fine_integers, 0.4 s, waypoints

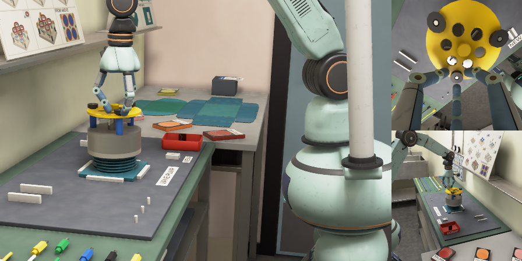R 477 190 189, 1 1 -100, -97 -23 -1, 34, tips 0 -25 146, 22 13 147, -22 13 147. Base. Camera 67 1431 465, 17 -95 -24, -98 -18 3
47687,19029,18932,-24575,19379,-94,3405,0,-2511,14639,2156,1262,14683,-2159,1256,14655,0,0,0

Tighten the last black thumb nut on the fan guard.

47714,18956,18945,-24548,19405,-106,2351,0,-2011,14639,1656,962,14683,-1759,956,14655,-17,-17,2
